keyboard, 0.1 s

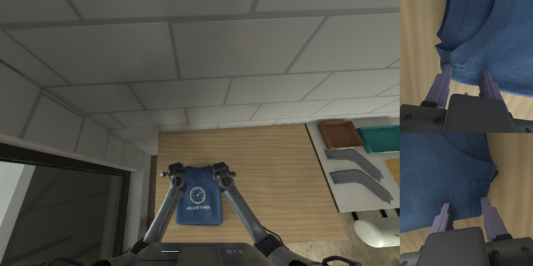R 104 940 80, 0 100 -1, 0 1 100, 46. L -122 938 78, 0 100 0, 0 0 -100, 46. Base. Head 0 69. Camera 1011, 0 93 36, 100 0 0

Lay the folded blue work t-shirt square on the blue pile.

R> f1 x4 L> f2 x4
